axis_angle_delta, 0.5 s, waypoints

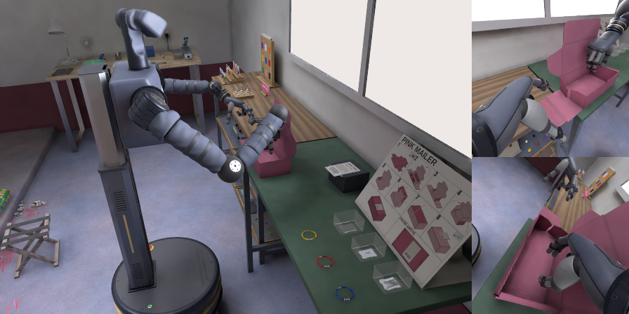R 532 -32 881, 0 0 -100, 8 100 0, 50, tips 15 14 125, 24 79 126, 6 79 125, -10 40 66, -21 39 59. L 468 256 905, -3 -60 -80, -95 28 -17, 96, tips 15 13 123, 24 -107 124, 7 -107 125, -10 -40 71, -22 -39 67. Base. Camera 132 -1385 1601, 16 87 -47, 98 -21 -6

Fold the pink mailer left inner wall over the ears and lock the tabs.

right position: 0.0 0.0 -3.5; rotation: 0.36 -0.11 0.93 0.6; gripper: 5.0; thumb: 0.0 -0.1 0.0; index: 0.0 0.0 0.0; middle: 0.0 0.1 0.0; ring: 0.0 0.0 -0.1; little: 0.0 0.0 -0.1
left position: -1.1 1.8 -3.0; rotation: 0.37 -0.67 -0.64 10.1; gripper: 9.1; thumb: 0.0 -0.7 0.2; index: 0.0 0.7 0.1; middle: 0.0 0.8 0.1; ring: 0.0 0.0 -0.4; little: 0.0 0.0 -0.7
base: 0.0 0.0 0.0
